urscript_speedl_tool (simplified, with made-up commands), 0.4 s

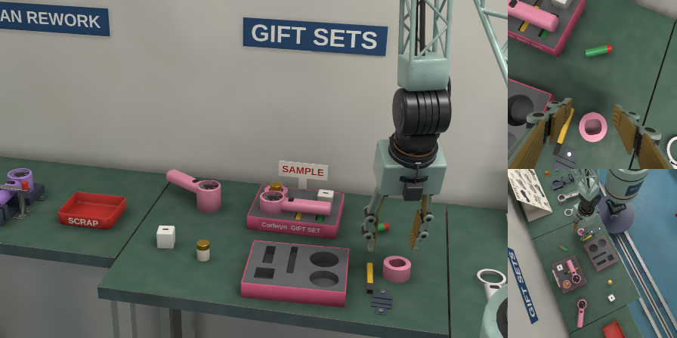R 298 816 1371, -2 96 29, 100 0 5, 78. Base. Camera 890, 0 43 90, 100 -1 0

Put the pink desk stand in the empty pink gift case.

speedl(in_tool([-0.041, 0.011, -0.015, -0.26, -0.01, 0.86]), a=5)
rq_move(142)
set_base([0.000, 0.000, 0.000])
